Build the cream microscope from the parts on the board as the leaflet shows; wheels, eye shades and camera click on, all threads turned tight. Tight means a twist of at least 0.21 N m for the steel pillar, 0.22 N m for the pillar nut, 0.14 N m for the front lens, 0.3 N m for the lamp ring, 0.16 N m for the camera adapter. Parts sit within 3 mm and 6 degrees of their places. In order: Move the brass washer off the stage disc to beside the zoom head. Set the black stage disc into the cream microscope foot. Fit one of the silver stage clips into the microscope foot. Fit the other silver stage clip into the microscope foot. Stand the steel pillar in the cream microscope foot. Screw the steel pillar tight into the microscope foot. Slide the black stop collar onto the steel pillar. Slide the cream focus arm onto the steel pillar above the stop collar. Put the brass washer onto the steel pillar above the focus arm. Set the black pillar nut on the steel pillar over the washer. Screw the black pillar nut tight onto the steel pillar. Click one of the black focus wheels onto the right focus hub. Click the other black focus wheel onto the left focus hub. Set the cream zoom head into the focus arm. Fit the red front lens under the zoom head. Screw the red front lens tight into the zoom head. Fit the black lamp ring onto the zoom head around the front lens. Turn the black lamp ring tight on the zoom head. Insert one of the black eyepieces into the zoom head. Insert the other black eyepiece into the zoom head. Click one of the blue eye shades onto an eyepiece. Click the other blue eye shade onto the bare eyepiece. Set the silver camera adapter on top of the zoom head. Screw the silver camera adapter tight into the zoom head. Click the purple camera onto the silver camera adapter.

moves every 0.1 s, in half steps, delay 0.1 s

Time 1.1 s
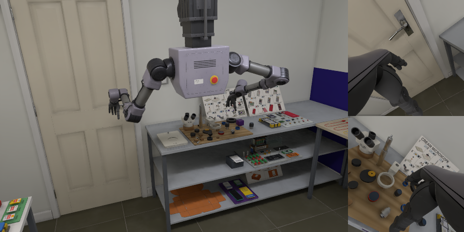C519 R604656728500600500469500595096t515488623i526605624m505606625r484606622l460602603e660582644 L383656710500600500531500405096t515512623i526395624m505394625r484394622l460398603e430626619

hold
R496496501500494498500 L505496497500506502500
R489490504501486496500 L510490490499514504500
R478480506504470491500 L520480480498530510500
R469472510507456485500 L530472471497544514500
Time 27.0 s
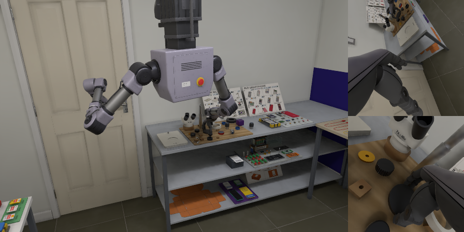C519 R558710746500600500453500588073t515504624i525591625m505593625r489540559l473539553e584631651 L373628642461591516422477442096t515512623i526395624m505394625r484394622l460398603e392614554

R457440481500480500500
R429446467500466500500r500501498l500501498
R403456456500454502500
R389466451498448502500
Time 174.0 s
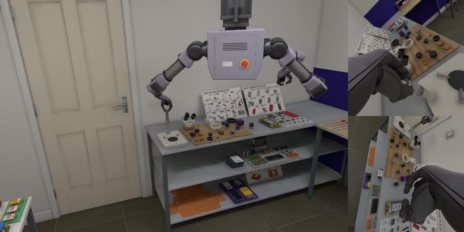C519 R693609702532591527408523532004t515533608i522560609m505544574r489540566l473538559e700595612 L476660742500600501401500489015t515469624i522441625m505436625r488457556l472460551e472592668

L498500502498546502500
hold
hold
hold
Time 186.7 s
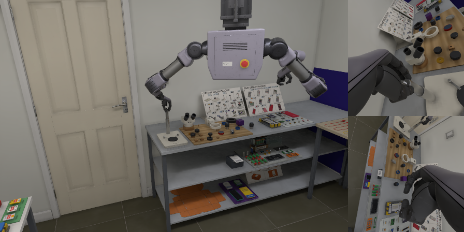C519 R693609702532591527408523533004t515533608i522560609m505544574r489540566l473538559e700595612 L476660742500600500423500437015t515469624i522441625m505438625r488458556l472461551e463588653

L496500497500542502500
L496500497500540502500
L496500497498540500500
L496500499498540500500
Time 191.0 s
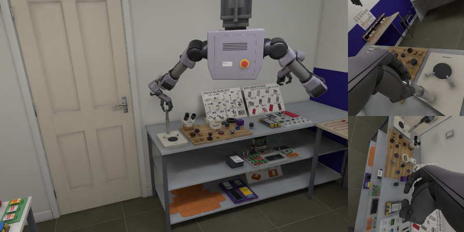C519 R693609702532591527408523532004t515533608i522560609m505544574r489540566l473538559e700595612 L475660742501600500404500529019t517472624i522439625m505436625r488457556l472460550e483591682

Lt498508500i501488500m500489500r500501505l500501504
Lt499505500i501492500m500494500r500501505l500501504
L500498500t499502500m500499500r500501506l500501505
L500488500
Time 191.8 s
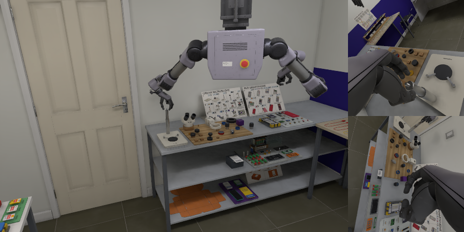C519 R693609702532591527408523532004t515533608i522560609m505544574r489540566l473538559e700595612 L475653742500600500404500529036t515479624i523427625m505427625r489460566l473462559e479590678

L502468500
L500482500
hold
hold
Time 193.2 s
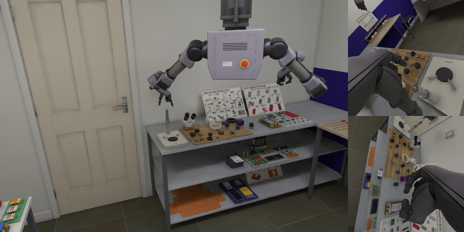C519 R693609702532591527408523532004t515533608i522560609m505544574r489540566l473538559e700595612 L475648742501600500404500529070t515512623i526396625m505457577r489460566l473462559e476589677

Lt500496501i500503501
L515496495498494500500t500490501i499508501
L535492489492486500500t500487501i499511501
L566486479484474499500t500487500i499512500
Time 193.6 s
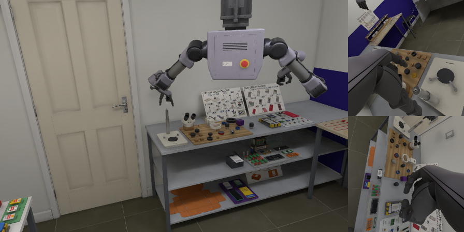C519 R693609702532591527408523532004t515533608i522560609m505544574r489540566l473538559e700595612 L479647741500600497403501525058t515503624i525403626m505457574r489460566l473462559e475590675

L598482471478462498500t500489500i499511500
L614478462474454497500i500505500
L616476460475452495500t500494500i500505500
L618480461475452495500t500494500i500505500
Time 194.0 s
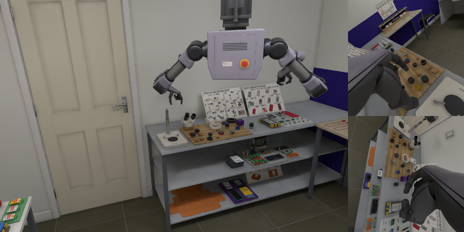C519 R693609702532591527408523532004t515533608i522560609m505544574r489540566l473538559e700595612 L502642733505598481400504493042t515492624i524413626m505457574r489460566l473462559e472594664

L620492459473452494500t500499500i500501500
L618514461473452493500t500500501i500502500
L614536462475452493500t500501500
L599562467478458496500
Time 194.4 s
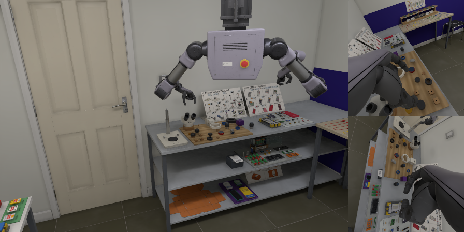C519 R693609702532591527408523532004t515533608i522560609m505544574r489540566l473538559e700595612 L528645724518592466409502458039t515491624i524416626m505457574r489460566l473462559e479604654

L590584469480464496500
L573598474484470497500
L560610477488474500500
L546618483490480500500
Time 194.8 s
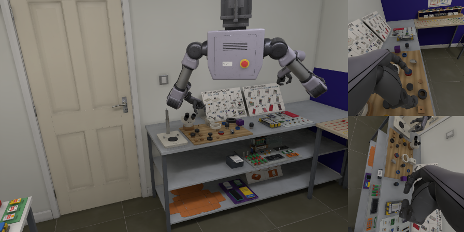C519 R693609702532591527408523532004t515533608i522560609m505544574r489540566l473538559e700595612 L545665718529587459422497437039t515490624i524417626m505457574r489460566l473462559e499617645

L537622489494486499500
L526622493496490499500
L522624492496490501500
L515598495500492502500
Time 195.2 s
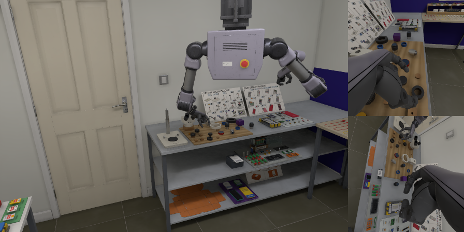C519 R693609702532591527408523533004t515533608i522560609m505544574r489540566l473538559e700595612 L552693716534584457428494431039t515490624i524417626m505457574r489460566l473462559e513620647

L511568494500496502500
L505536497
L502514500
hold
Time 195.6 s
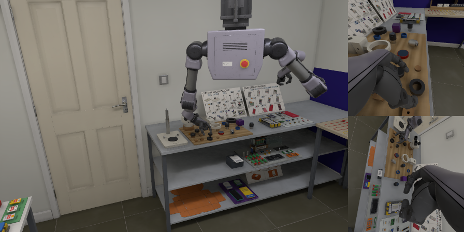C519 R693609702532591527408523532004t515533608i522560609m505544574r489540566l473538559e700595612 L554702715535584458429493429039t515490624i524417626m505457574r489460566l473462559e517620651

hold
L505512495500498500500
L511524488
L515532485
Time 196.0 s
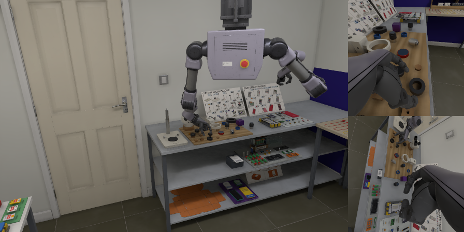C519 R693609702532591527408523532004t515533608i522560609m505544574r489540566l473538559e700595612 L555705714535584458430493429039t515490624i524417626m505457574r489460566l473462559e518620651

L513532486
L513528486
L509522486
L506512493
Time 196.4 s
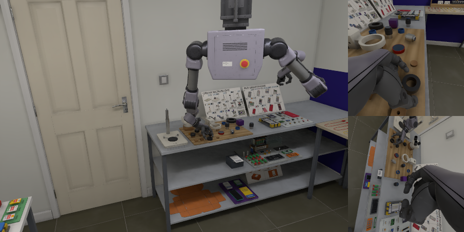C519 R693609702532591527408523532004t515533608i522560609m505544574r489540566l473538559e700595612 L557711711535584458430493429039t515490624i524417626m505457574r489460566l473462559e521620653

hold
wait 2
Lt500498500i500502500
Lt500495500i500505500
hold
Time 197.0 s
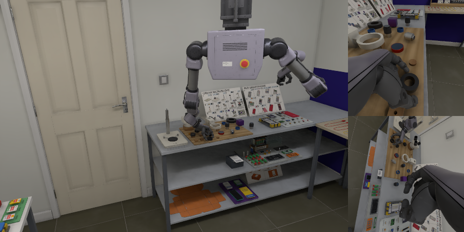C519 R693609702532591527408523532004t515533608i522560609m505544574r489540566l473538559e700595612 L558712711535584458430493429036t515489624i524419626m505457574r489460566l473462559e522620653

Li500505500
Lt500497500i500505500
Li500505500
Lt500497500i500505500
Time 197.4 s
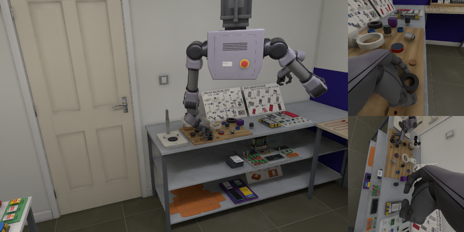C519 R693609702532591527408523532004t515533608i522560609m505544574r489540566l473538559e700595612 L558712711535584458430493429029t515485624i523425626m505457574r489460566l473462559e522620653

Lt500496500i500505500
Lt500496500i500505500
Lt500501500i500501500
Lt500497500i500504499
Lt500492499i499508498m500500497r500500497l500500498
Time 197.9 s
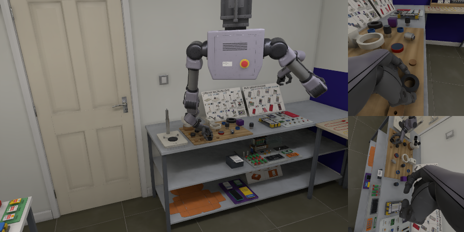C519 R693609702532591527408523532004t515533608i522560609m505544574r489540566l473538559e700595612 L558711711535584458430493429026t515484624i523428626m505457574r489460566l473462559e522620653

Lt501488498i499511497
Li499510498m500500497r500500497l500500497
Lt501488499i499511498m500500497r500500497
Lm500500497l500500498
Lm500500497r500500497l500500498
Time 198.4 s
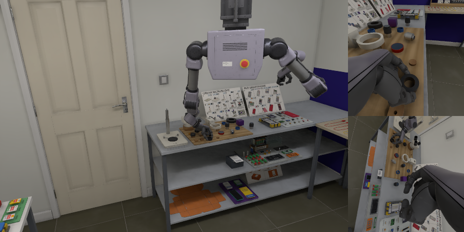C519 R693609702532591527408523532004t515533608i522560609m505544574r489540566l473538559e700595612 L558711711535584458430493429023t515482624i523429625m505456570r489460562l473462556e522620653

L500498500m500500497r500500497l500500498
L500484500
L498464500t502488498m500500497r500499497l500499498
L494434501500498500500
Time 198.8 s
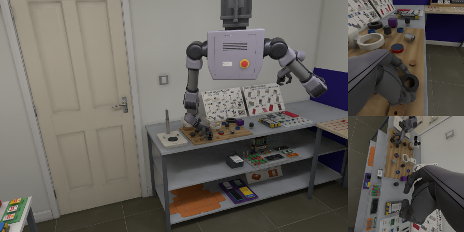C519 R693609702532591527408523532004t515533608i522560609m505544574r489540566l473538559e700595612 L558709711535584458430493429023t514482625i523429626m505456567r489460558l473462554e520621649

L491406504m500500497l500499498
L483386505500496500500m500499498r500499499l500499498
L478376508500492500500
L471372511498492498500
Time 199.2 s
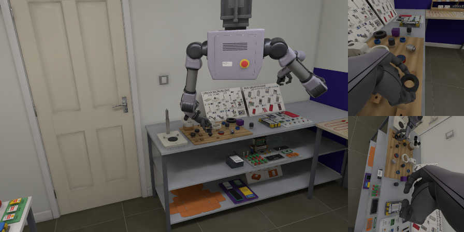C519 R693609702532591527408523532004t515533608i522560609m505544574r489540566l473538559e700595612 L555688712535585460432493427023t514481624i523429626m505456563r488458556l473461552e512621637

L465374513498490498500
L453380519498486498500
L441384521498482498500
L425398528498478498500
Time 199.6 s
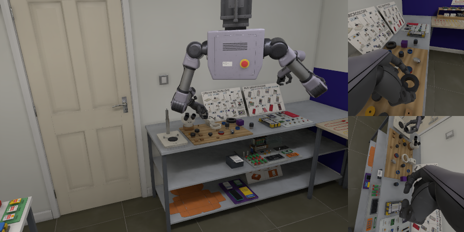C519 R693609702532591527408522532004t515533608i522560609m505544574r489540566l473538559e700595612 L546661715539584463440494421024t514481624i523429626m505456563r488458556l472461551e491614635

L414410532498476498500
L401428537498472498500
L392450541498468498500
L383474546498464498500
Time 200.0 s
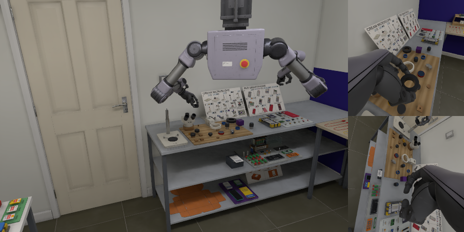C519 R693609702532591527408522532004t515533608i522560609m505544574r489540566l473538559e700595612 L526643723546584471456493410024t514481624i523429626m505456563r488458556l472461551e460588640

L378496549500464498500t503489498r500499500l500499500
L380512547500464498500
L378520547500464500500
L379524543500464502500
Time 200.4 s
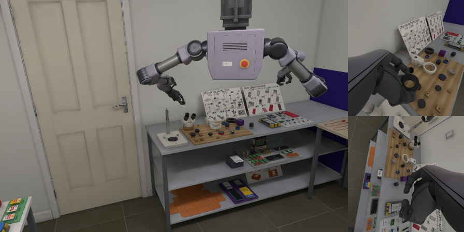C519 R693609702532591527408522532004t515533608i522560609m505544574r489540566l473538559e700595612 L500642733553583484482493402024t515482624i523429626m505456563r488457556l472460551e449567645

L385524542502464502500
L403532536502468502500
L429540527500476502500
L463544513500488502500
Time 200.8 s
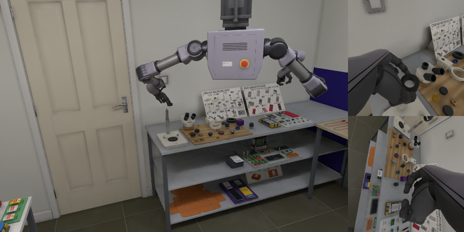C519 R692609702532591527408523532004t515533608i522560609m505544574r489540566l473538559e700595612 L477649742555583498507494400024t515482624i523429626m505456563r488457556l472460551e451572645

L489538504
L500524498
hold
hold
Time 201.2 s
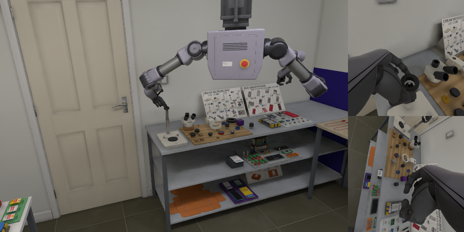C519 R693609702532591527408523532004t515533608i522560609m505544574r489540566l473538559e700595612 L474655743555584500510494401024t515482624i523429626m505456563r488457556l472460551e454578645

hold
L502502500502500500500
L500504498509500504500
L501506494517500506500
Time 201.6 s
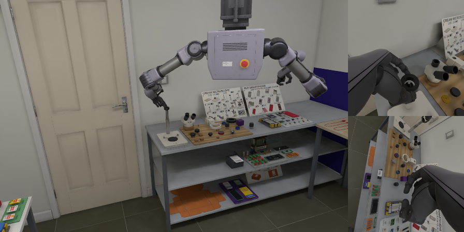C519 R693609702532591527408523532004t515533608i522560609m505544574r489540566l473538559e700595612 L474655743554584501510495401024t515482624i523429626m505456563r488457556l472460551e454579644

L501508496515500505500
L502508498509500504500
L502506500
L500504500
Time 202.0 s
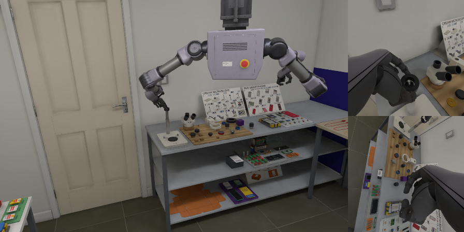C519 R693609702532591527408523532004t515533608i522560609m505544574r489540566l473538559e700595612 L474657743551586509510505401024t515482624i523429626m505456563r488457556l472460551e454579642

L497504504498500498500
L499502506495500497500
L499502506491500496500
L497504504486500497500
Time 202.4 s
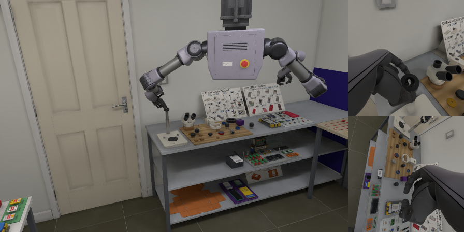C519 R693609702532591527408523532004t515533608i522560609m505544574r489540566l473538559e700595612 L474658743552585507510502401024t515482624i523429626m505456563r488457556l472460551e455581643

L498508502488500498500
L500510500490500498500
L502512500
L500512500498500500500
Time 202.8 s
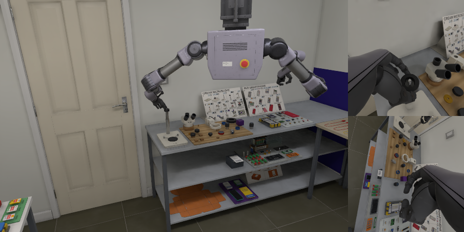C519 R693609702532591527408523532004t515533608i522560609m505544574r489540566l473538559e700595612 L474659743554584500510494401024t516481624i523429626m505456563r488457556l472460551e458584645

L500512498
L500512500
L500512500
L500510500
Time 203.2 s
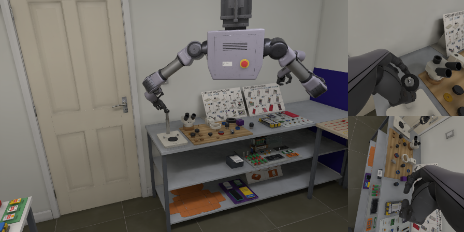C519 R693609702532591527408523532004t515533608i522560609m505544574r489540566l473538559e700595612 L474662743554584500510493401024t516481624i523429626m505456563r488457556l472460551e459586646

L500510500
L500512500
L500512500
L500512500
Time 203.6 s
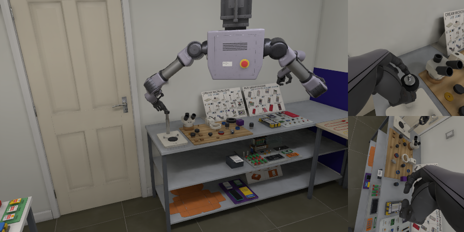C519 R693609702532591527408523532004t515533608i522560609m505544574r489540566l473538559e700595612 L474664743554584500510493401024t516481624i523429626m505456563r488457556l472460551e461588646

L500512500
L500510500
L500510498
L500512500
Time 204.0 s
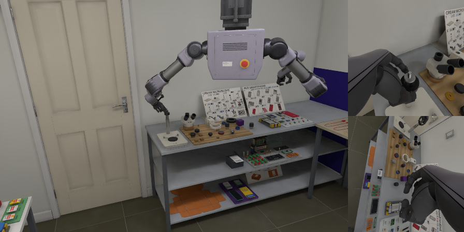C519 R693609702532591527408523532004t515533608i522560609m505544574r489540566l473538559e700595612 L474667743554584500510493401024t516481624i523429626m505456563r488457556l472460551e463590647

L500512500t500489498
L500510500
L500510500
L500512500
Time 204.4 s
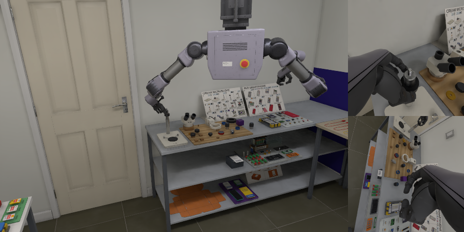C519 R693609702532591527408523532004t515533608i522560609m505544574r489540566l473538559e700595612 L474669743554584500510493401024t514481624i523429626m505456563r488457556l472460551e464592648

L498512500
L498510500
L500512500
L500512500t503489498
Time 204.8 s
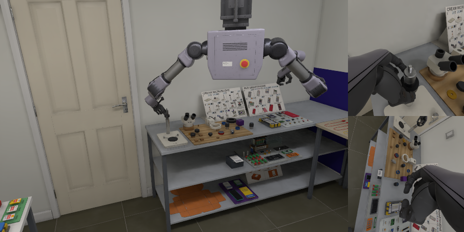C519 R693609702532591527408523532004t515533608i522560609m505544574r489540566l473538559e700595612 L474672743554584500510493401024t514481624i523429626m505456563r488457556l472460551e466594649

L500512498
L498510500
L500512500
L500512500
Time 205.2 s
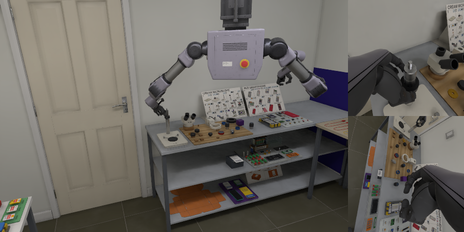C519 R693609702532591527408523532004t515533608i522560609m505544574r489540566l473538559e700595612 L474674743554584500510493401024t515481624i523429626m505456563r488457556l472460551e468595650

L500512500
L500508500
L500504500
hold
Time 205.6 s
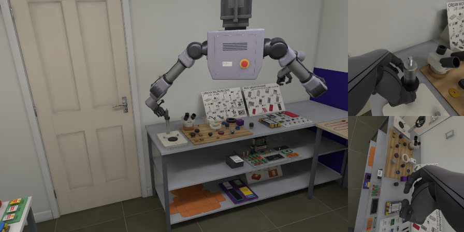C519 R693609702532591527408523532004t515533608i522560609m505544574r489540566l473538559e700595612 L474676744554584500510493401024t516482624i523429626m505456563r488457556l472460551e469596650

hold
Lt500493499i499507498
Lt500499500i500501500
Lt500501500i500499500
hold
Lt500501500i500499500
Lt500501500i500499500
Lt500504500i500496500
Lt500507500i501491500m500501504r500502504l500501503
Lm500501507r500503506l500501504
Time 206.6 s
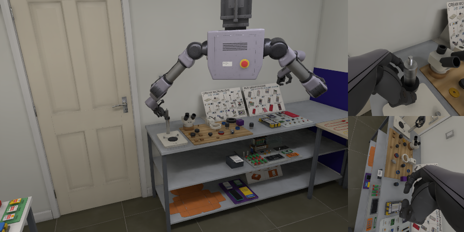C519 R693609702532591527408523532004t515533608i522560609m505544574r489540566l473538559e700595612 L474677743554584500510493401030t515485624i523425626m505456563r488457556l472460551e469596650

Lt500503500m500502507r500503507l500501504
Lm500500506r500501506l500501504
Lm500500504l500501504
Lm500499503l500501504
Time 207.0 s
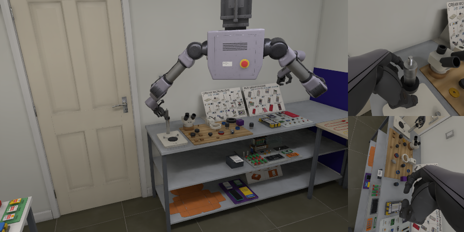C519 R693609702532591527408523532004t515533608i522560609m505544574r489540566l473538559e700595612 L474677743554584500510493401037t515490624i524418626m505457571r489460564l473461556e469596650

Lr500500501
hold
Lm500500501
L496494499
L488482500
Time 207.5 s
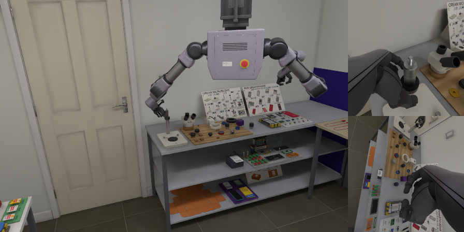C519 R693609702532591527408523532004t515533608i522560609m505544574r489540566l473538559e700595612 L474676743554584500510493401037t515490624i524418626m505457574r489460566l473462560e469596650

L480466500
L474450499
L480430496500504498500
L504408491499508496500
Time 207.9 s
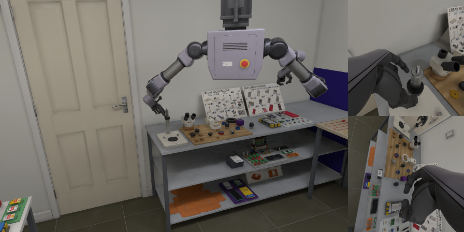C519 R693609702532591527408523532004t515533608i522560609m505544574r489540566l473538559e700595612 L469665743554584499509494401037t515490624i524418626m505457574r489460566l473462560e460587648

L529396486499512494500
L549390481498518491500
L566404479498522487500
L589432473502524480500
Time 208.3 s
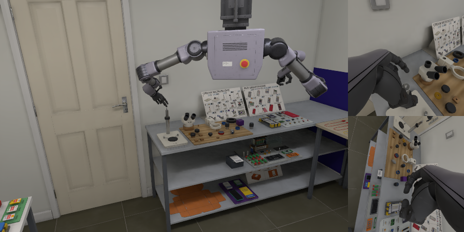C519 R692609702532591527408522532004t515533608i522560609m505544574r489540566l473538559e700595612 L479643739558581492497493400037t515490624i524418626m505457574r489460566l473462560e447560649

L603444474506532479500
L600438490513542488500
L589426506522550500500
L570424516528552512500
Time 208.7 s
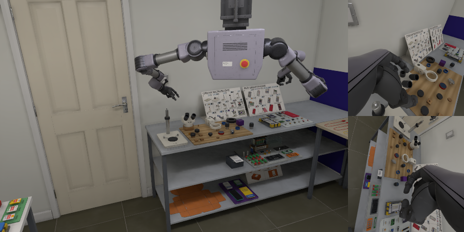C519 R693609702532591527408523533004t515533608i522560609m505544574r489540566l473538559e700595612 L500629736560578482467503406037t515490624i524418626m505457574r489460566l473462560e446554653

L547430518530548522500
L531436517531546529500
L519444516533544531500
L513450515532542533500
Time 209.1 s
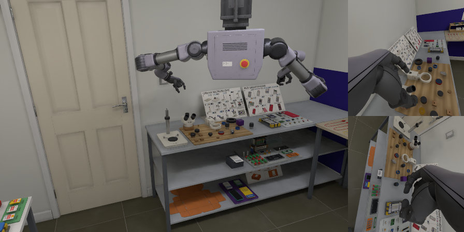C519 R693609702532591527408523532004t515533608i522560609m505544574r489540566l473538559e700595612 L507615740535592484435512425037t515489624i524418626m505457574r489460566l473462560e447554656

L506456511531540537500
L498460508531540539500
L497466504529540537500
L504478501530542535500
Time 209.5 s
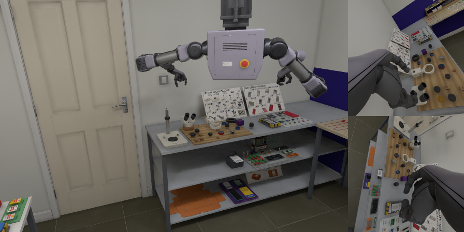C519 R693609702532591527408523532004t515533608i522560609m505544574r489540566l473538559e700595612 L506607742505600501413505451037t515489624i524418626m505457574r489460566l473462560e448555658

L517490495530546533500
L536504491527548528500
L549512489525552526500
L553516490522552525500
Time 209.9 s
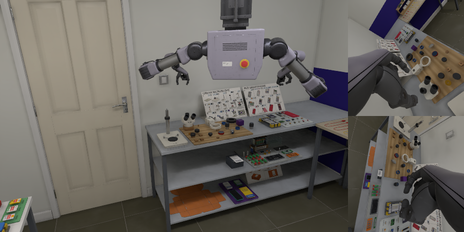C519 R693609702532591527408523532004t515533608i522560609m505544574r489540566l473538559e700595612 L512607742487596524401490486037t515489624i524418626m505457574r489460566l473462560e456574660

L549514491518548522500
L538512493513536517500
L523510497508522510500
L509504498503508505500
